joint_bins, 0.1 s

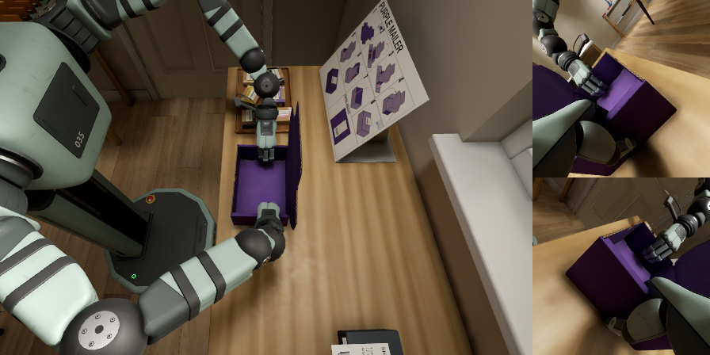R joints 90 40 69 85 38 -25 -124, 508 -131 793, 1 2 -100, 6 100 2, 4, tips 12 30 104, 17 46 104, 3 48 103, -10 48 101. L joints 112 17 22 87 -15 -30 -89, 504 79 811, -1 -5 -100, -1 100 -5, 3, tips 12 -33 103, 16 -48 105, 5 -49 104, -10 -50 101. Torso joints 687. Base. Camera 509 -363 1476, 1 48 -88, 100 -1 0

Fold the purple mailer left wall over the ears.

128 129 128 128 128 128 128 2 128 128 128 128 128 128 128 128 128 128 128 128 128 128 128 129 128 129 128 0 128 128 128 128 128 128 128 128 128 128 128 128 128 131 131 128
